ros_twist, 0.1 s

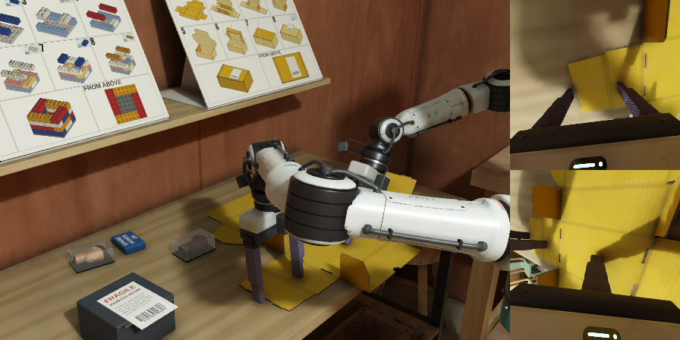R 494 16 17, 1 51 -86, 0 -86 -51, 0. L 491 258 16, -10 -5 -99, -6 -100 5, 101. Base. Camera -82 975 618, 62 -69 -37, -74 -67 1

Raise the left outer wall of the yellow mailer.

right_twist: {linear: {x: 0.000, y: 0.000, z: 0.000}, angular: {x: 0.00, y: 0.00, z: 0.00}}
right_gripper: {position: 0.000}
left_twist: {linear: {x: -0.007, y: -0.051, z: -0.002}, angular: {x: 0.00, y: 0.00, z: 0.00}}
left_gripper: {position: 0.100}
cmd_vel: {linear: {x: 0.000, y: 0.000}, angular: {z: 0.00}}
